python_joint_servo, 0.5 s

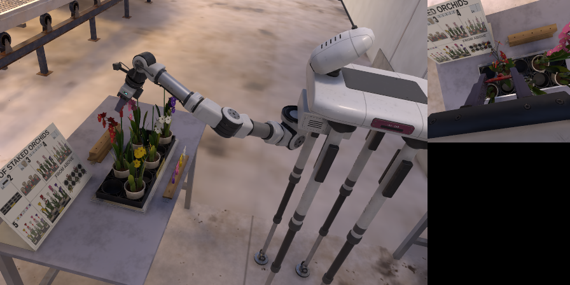R joints -44 109 76 54 88 87 -13, 933 161 400, 44 0 -90, 0 -100 0, 44. Torso joints 676. Base. Camera 448 1187 1107, 8 -79 -61, -97 -19 13
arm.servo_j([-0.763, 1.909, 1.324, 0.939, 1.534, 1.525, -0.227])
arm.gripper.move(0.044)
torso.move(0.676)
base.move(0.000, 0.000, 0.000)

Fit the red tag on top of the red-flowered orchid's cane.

arm.servo_j([-0.716, 1.902, 1.340, 0.860, 1.543, 1.516, -0.189])
arm.gripper.move(0.037)
